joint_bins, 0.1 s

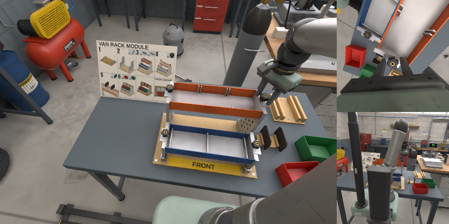R joints 63 13 55 106 -12 66 50, 460 -120 257, 0 0 -100, 81 58 0, 40. Torso joints 589. Base. Camera 8 161 682, 62 9 -78, 14 -99 0

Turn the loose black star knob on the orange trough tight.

133 130 135 128 126 128 88 93 128 128 128 128
